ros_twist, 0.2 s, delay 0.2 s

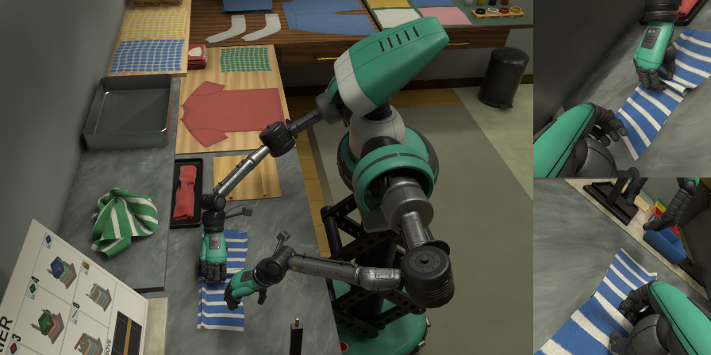R 510 158 14, 1 3 -100, 1 100 3, 18, tips 16 34 122, 21 66 124, 4 68 125, -12 65 122, -27 67 110. L 432 323 109, -8 2 -100, -95 31 8, 45, tips 15 -17 124, 21 -76 125, 4 -76 125, -13 -77 122, -28 -80 110. Base. Camera 441 1082 1210, -6 -75 -66, -100 8 0

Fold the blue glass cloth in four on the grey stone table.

right_twist: {linear: {x: -0.001, y: -0.009, z: -0.001}, angular: {x: 0.00, y: 0.00, z: 0.00}}
right_gripper: {position: 0.008}
right_thumb: {thumb_x: 0.000, thumb_y: 0.027, thumb_z: -0.006}
right_index: {index_x: 0.000, index_y: -0.014, index_z: -0.005}
right_middle: {middle_x: 0.000, middle_y: -0.011, middle_z: 0.000}
right_ring: {ring_x: 0.000, ring_y: -0.009, ring_z: 0.000}
right_little: {little_x: 0.001, little_y: -0.010, little_z: 0.001}
left_twist: {linear: {x: 0.000, y: 0.000, z: 0.000}, angular: {x: 0.00, y: 0.00, z: 0.00}}
left_gripper: {position: 0.045}
left_thumb: {thumb_x: 0.000, thumb_y: 0.000, thumb_z: 0.000}
left_index: {index_x: 0.000, index_y: 0.000, index_z: 0.000}
left_middle: {middle_x: 0.000, middle_y: 0.000, middle_z: 0.000}
left_ring: {ring_x: 0.000, ring_y: 0.000, ring_z: 0.000}
left_little: {little_x: 0.000, little_y: 0.000, little_z: 0.000}
cmd_vel: {linear: {x: 0.000, y: 0.000}, angular: {z: 0.00}}
